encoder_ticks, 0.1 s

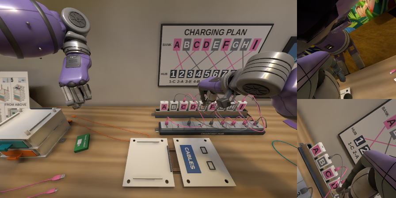R joints 112 63 -65 124 51 -77 31, 557 -232 200, 30 -26 -92, 91 38 19, 0, tips 14 38 125, 16 55 126, 6 44 63, -10 42 56. L joints 152 36 -112 75 144 -115 -124, 466 201 254, 0 -1 -100, 97 24 0, 15, tips 17 -25 107, 17 -68 108, 7 -43 74, -10 -40 66. Torso joints 340. Base. Head 0 33. Camera 200 0 441, 84 0 -54, 0 -100 0
3319,2765,1308,3456,2627,1171,2404,0,14,38,125,16,55,126,6,44,63,-10,42,56,3776,2461,768,2905,3686,739,637,15,17,-25,107,17,-68,108,7,-43,74,-10,-40,66,340,0,0,2048,2047,2420

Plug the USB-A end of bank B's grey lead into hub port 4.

3343,2670,1260,3411,2519,995,2474,0,16,52,120,18,41,122,6,44,63,-10,42,56,3778,2459,764,2909,3684,739,636,15,18,-25,107,17,-68,108,7,-43,74,-10,-40,66,340,0,0,2048,2047,2420
